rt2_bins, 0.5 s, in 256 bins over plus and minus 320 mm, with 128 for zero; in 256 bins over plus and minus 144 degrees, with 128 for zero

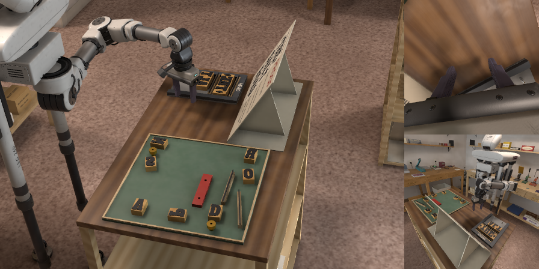R 591 246 73, 1 1 -100, -92 39 -1, 62. Base. Camera 1181 -1363 1226, -25 75 -61, 96 28 -5

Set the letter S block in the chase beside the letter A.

0 124 70 128 128 128 109 111 128 128 128
